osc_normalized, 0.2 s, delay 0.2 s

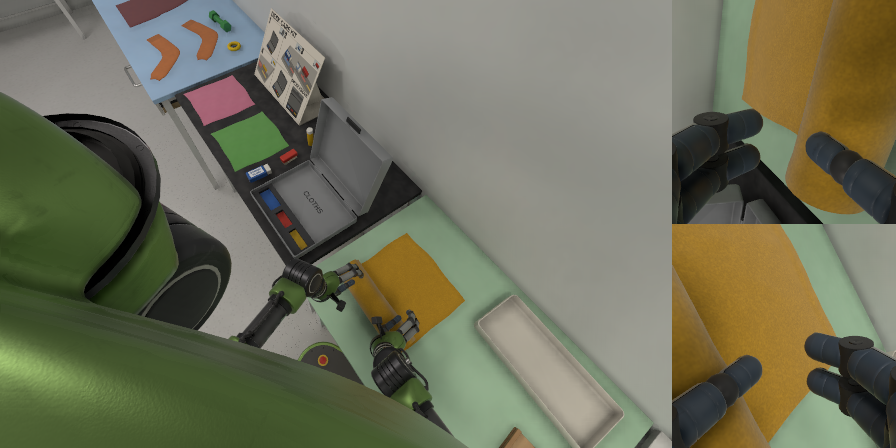R 331 -59 99, 85 -15 -51, 33 -61 72, 25, tips 0 -22 146, 12 21 146, -12 21 146. L 364 119 120, 69 -45 -57, -56 17 -81, 25, tips 0 22 145, 12 -21 146, -12 -21 146. Base. Camera 86 30 1005, 41 22 -88, 48 -88 0

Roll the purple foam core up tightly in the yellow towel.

[0.140, -0.079, -0.006, 0.000, 0.000, 0.000, 0.52, 0.000, 0.000, 0.000, 0.000, 0.000, 0.000, 0.000, 0.000, 0.000, 0.150, -0.086, -0.022, 0.000, 0.000, 0.000, 0.60, 0.000, 0.000, 0.000, 0.000, 0.000, 0.000, 0.000, 0.000, 0.000, 0.000, 0.000, 0.000]
